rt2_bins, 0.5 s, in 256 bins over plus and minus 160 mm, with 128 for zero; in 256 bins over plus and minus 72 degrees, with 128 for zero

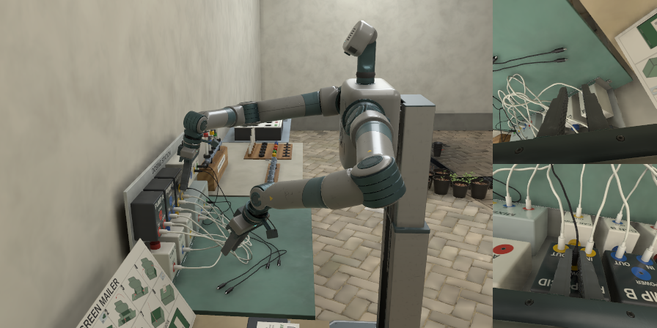R 719 39 258, 24 -1 -97, 1 100 -1, 11. L 495 403 195, 47 -34 -81, 58 82 0, 25. Base. Camera 288 1671 887, 11 -94 -31, -99 -11 -3

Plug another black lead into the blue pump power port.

0 124 126 132 128 128 128 211 127 125 127 129 128 123 211 128 128 128
